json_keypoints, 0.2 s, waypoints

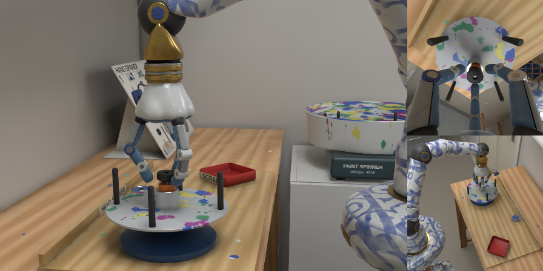R 541 142 129, 0 0 -100, -99 -13 0, 43, tips 0 -30 146, 26 15 147, -25 14 146. Camera 436 918 351, 6 -98 -20, -100 -5 -2
{"arm": {"points": [541.3, 141.3, 248.9, 572.8, 145.9, 129.0, 510.0, 137.5, 128.9], "thumb": [0.0, -29.8, 146.5], "index": [26.0, 15.2, 146.6], "middle": [-25.5, 14.5, 146.4]}}

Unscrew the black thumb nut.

{"arm": {"points": [542.1, 140.2, 248.4, 571.9, 145.6, 128.4, 511.5, 137.0, 128.5], "thumb": [0.0, -27.8, 146.5], "index": [24.0, 13.2, 146.6], "middle": [-23.5, 13.5, 146.4]}}
